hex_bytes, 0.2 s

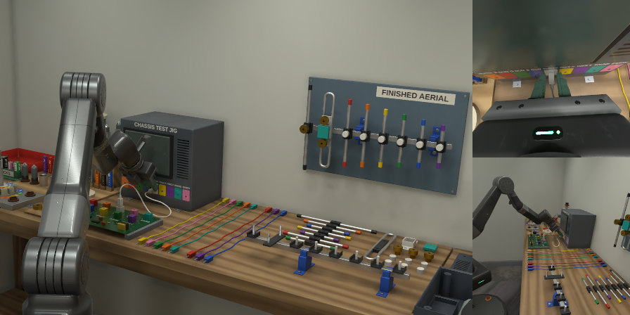R -252 578 1919, 34 73 60, 87 0 -49, 22. Base. Camera 644, 1 24 97, 100 -4 0

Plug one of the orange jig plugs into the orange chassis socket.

8018057B6800800800C1E800800800
